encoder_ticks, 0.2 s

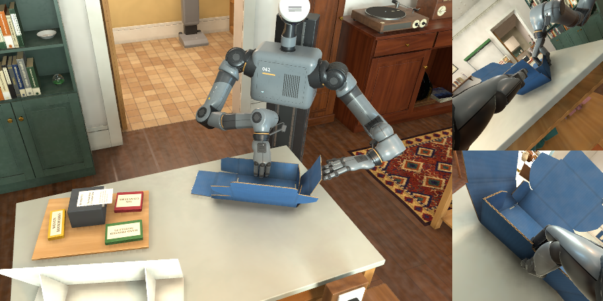R joints 41 21 -52 112 22 -93 52, 516 52 818, -6 -2 -100, 95 32 -6, 0, tips 17 39 123, 24 53 123, 6 52 124, -13 49 119. L joints -1 45 22 113 96 -82 -46, 495 337 854, 20 -31 -93, -49 79 -37, 26, tips 58 -103 74, 33 -140 100, 6 -150 105, -22 -143 99. Torso joints 529. Base. Camera 1755 355 1829, -76 -28 -58, -36 93 1
2519,2288,1459,3327,2297,991,2640,0,17,39,123,24,53,123,6,52,124,-13,49,119,2039,2561,2296,3338,3136,1119,1522,26,58,-103,74,33,-140,100,6,-150,105,-22,-143,99,529,0,0,2048

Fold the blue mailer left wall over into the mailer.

2515,2288,1455,3317,2300,996,2639,0,22,74,104,23,36,115,6,42,118,-13,47,118,2071,2561,2268,3342,3130,1128,1542,28,59,-103,74,33,-143,96,6,-154,98,-22,-146,95,528,0,0,2048
